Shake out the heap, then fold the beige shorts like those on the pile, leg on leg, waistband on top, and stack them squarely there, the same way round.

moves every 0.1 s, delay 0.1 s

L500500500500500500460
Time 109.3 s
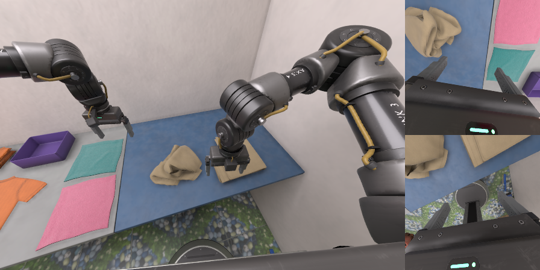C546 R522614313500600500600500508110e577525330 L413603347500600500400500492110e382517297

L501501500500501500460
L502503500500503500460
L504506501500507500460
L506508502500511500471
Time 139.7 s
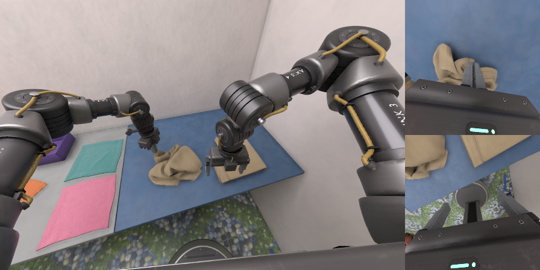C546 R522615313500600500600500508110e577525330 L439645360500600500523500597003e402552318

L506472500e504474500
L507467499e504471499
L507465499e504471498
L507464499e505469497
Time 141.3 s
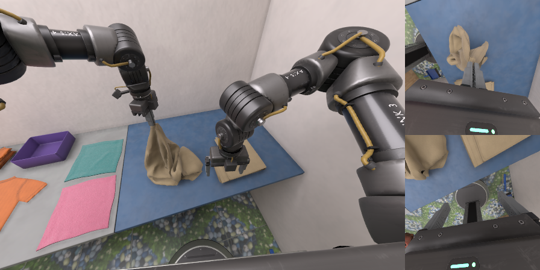C546 R522615313500600500600500508110e577526330 L449595359500600500517500599003e412511311

L507464498500495500500
L507464497500496500500e515474487
L506464498500495500500e516473486
L506463497500495500500
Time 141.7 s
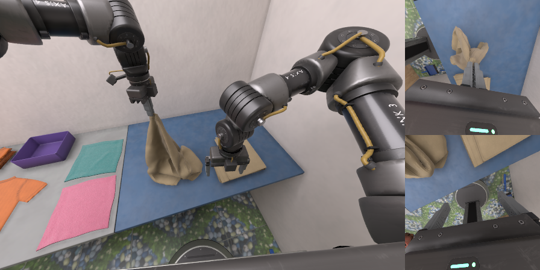C546 R522615313500600500600500508110e577526331 L451581358500600500511500599003e417502306

L506464497500495500500
L506464497500496500500e519478485
L505468497500496500500e520479485
L505472497500496500500e517484488
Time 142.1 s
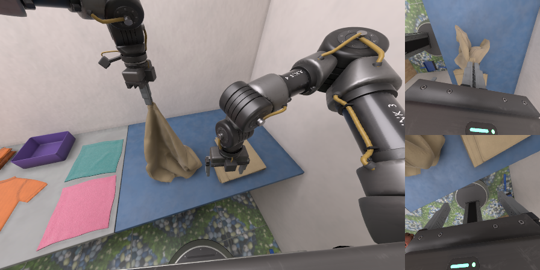C546 R522615313500600500600500508110e577526331 L454568357500600500505500600003e423493301

L504480498e511490493
L502487499
L500493500500499500500
hold
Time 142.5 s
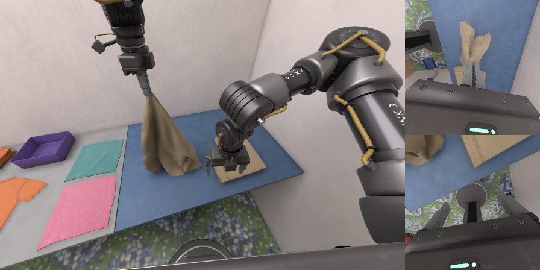C546 R522615313500600500600500508110e577526331 L455559357500600501501499600003e428488298

hold
hold
hold
hold
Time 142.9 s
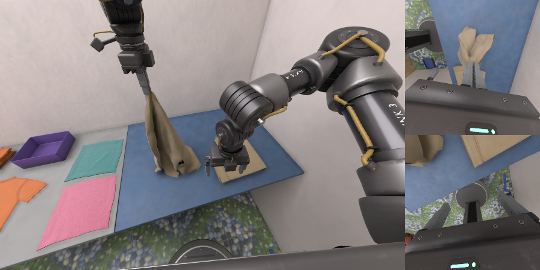C546 R522615313500600500600500508110e577526330 L455559357500600500500500600003e428488297

hold
R500499500 L500499499
R500496500e500496500 L500495499e501496500
R500490500e500490500 L500489499e501490500
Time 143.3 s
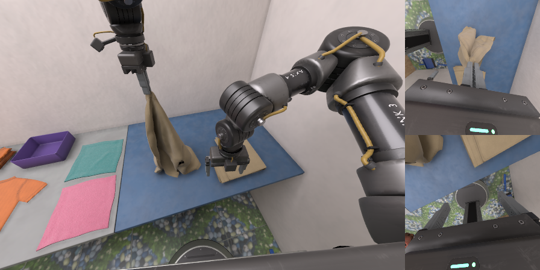C546 R522615313500600500600500508110e577526330 L455559357500600500500500600003e428488297

R500483499e500483500 L500482500e501483500
R500476499e500477500 L500476500e502478500
R500471499e501472499 L500470499e504475499
R500472500e501473499 L501471499e503475499
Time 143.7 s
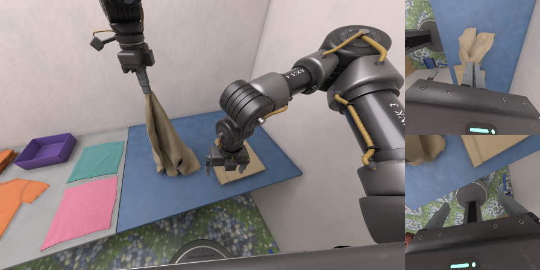C546 R522614313500600500600500508110e577525330 L455558357500600500500500600003e429488297

R500475500e501476500 L501474499e502476499
R500479500e500479501 L501479500e500478500
R500478500e500479500 L500478500e500478500
R500479499e500479500 L500479500e499479501
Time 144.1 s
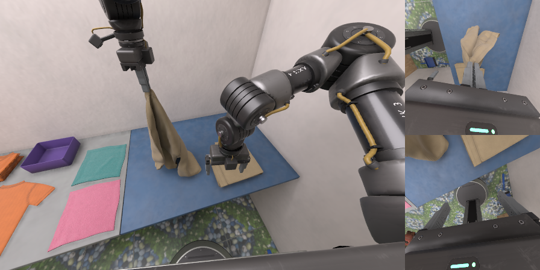C546 R522613313500600500600500508110e577524330 L455557357500600501500499600003e429487297

R500478499e500478500 L500477499e500477500
R500478499e500478500 L500477499e500477500
R500478499e500478500 L500476499e500477500
R500477500e500477500 L500476499e501477500
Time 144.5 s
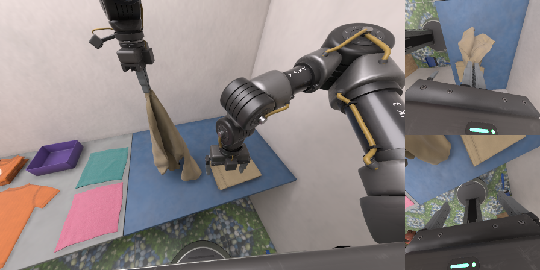C546 R522613313500600500600500508110e577524330 L455557357500600500500500600003e429487297

R500478500e500478500 L500477500e500478500
R500478500e500478500 L500478500e500478500
R500478499e500478500 L500478499e500478500
R500480499e500480501 L500479499e499479501
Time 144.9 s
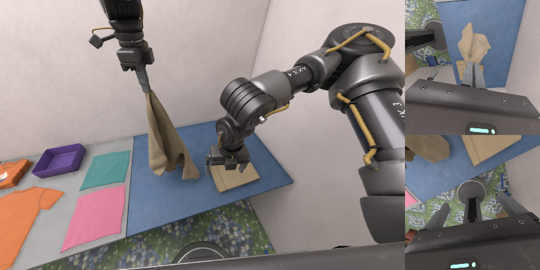C546 R522613313500600500600500508110e577524330 L455557357500600500500500600003e429487297

R500486499e499485502 L500484499e496481502
R500492500 Le497489503
hold
R500500500
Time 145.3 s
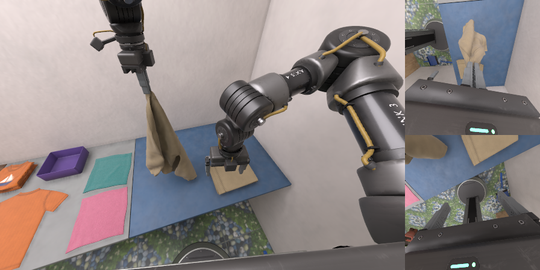C546 R522615313500600500600500508110e577526331 L455559357500600501500499600003e428488298

hold
hold
hold
hold
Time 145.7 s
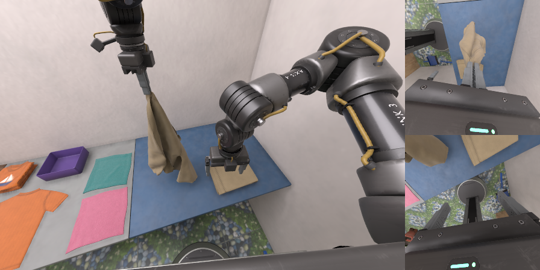C546 R522615313500600500600500508110e577526330 L455559357500600500500500600003e428488297

hold
hold
hold
hold
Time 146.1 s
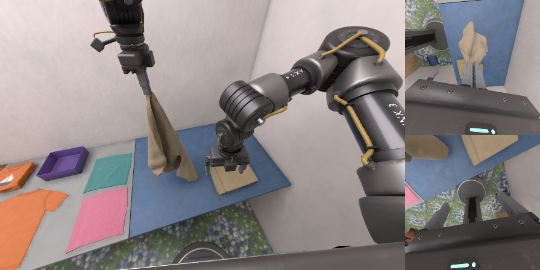C546 R522615313500600500600500508110e577526330 L455559357500600500500500600003e428488298

hold
hold
hold
hold
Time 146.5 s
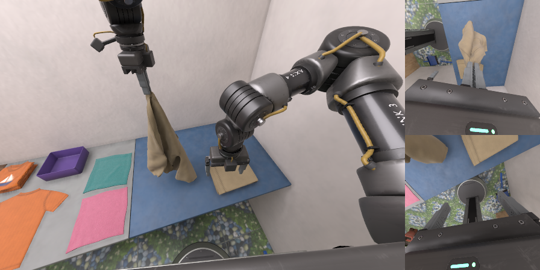C546 R522615313500600500600500508110e577526330 L455559357500600500500500600003e428488298

hold
hold
hold
hold
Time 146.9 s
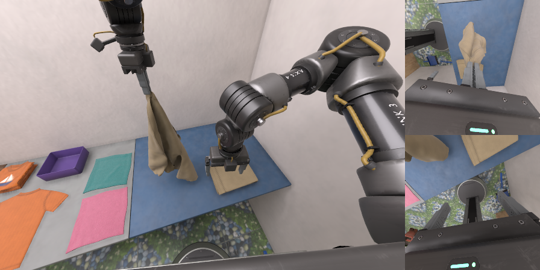C546 R522615313500600500600500508110e577526330 L455559357500600500500500600003e428488297

hold
hold
hold
hold
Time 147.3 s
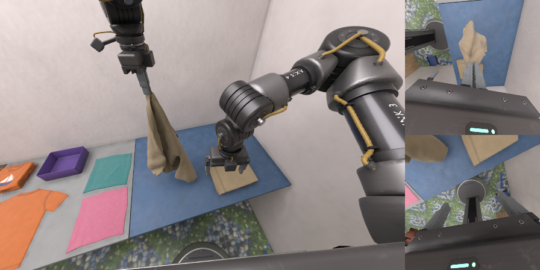C546 R522615313500600500600500508110e577526330 L455559357500600500500500600003e428488298

hold
hold
hold
hold
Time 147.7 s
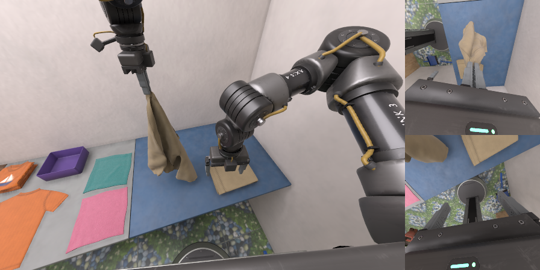C546 R522615313500600500600500508110e577526330 L455559357500600500500500600003e428488297

hold
hold
hold
hold
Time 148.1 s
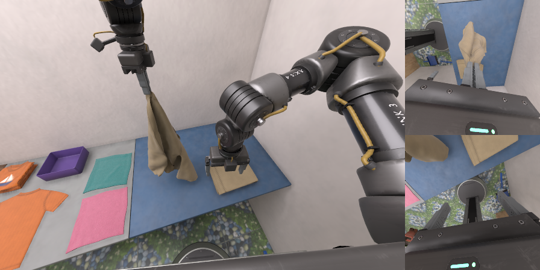C546 R522615313500600500600500508110e577526330 L455559357500600500500500600003e428488297

hold
hold
hold
hold
